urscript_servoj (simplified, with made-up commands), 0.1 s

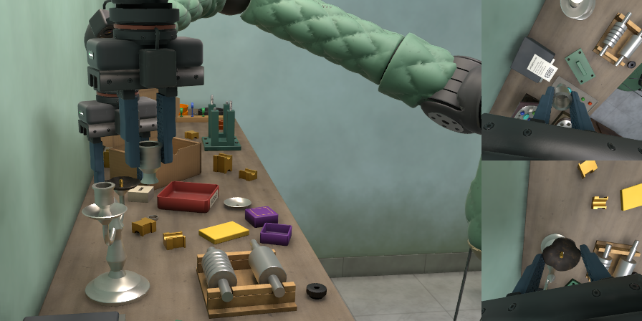R joints -54 132 54 102 111 -78 132, 780 -310 164, 0 0 -100, -100 -4 0, 59. L joints 128 13 -122 81 -50 78 140, 838 -44 274, 0 0 -100, -100 4 0, 26. Torso joints 507. Base. Camera 1060 518 436, -50 -82 -27, -86 51 2
right: servoj([-0.9384, 2.2998, 0.9458, 1.7829, 1.9375, -1.3692, 2.3083])
right: rq_move(118)
left: servoj([2.2310, 0.2306, -2.1299, 1.4119, -0.8647, 1.3600, 2.4494])
left: rq_move(195)
set_torso([0.507])
set_base([0.000, 0.000, 0.0000])

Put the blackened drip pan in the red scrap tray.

right: servoj([-0.9330, 2.3007, 0.9471, 1.7797, 1.9439, -1.3750, 2.3053])
right: rq_move(129)
left: rq_move(204)
set_base([0.000, 0.000, 0.0002])
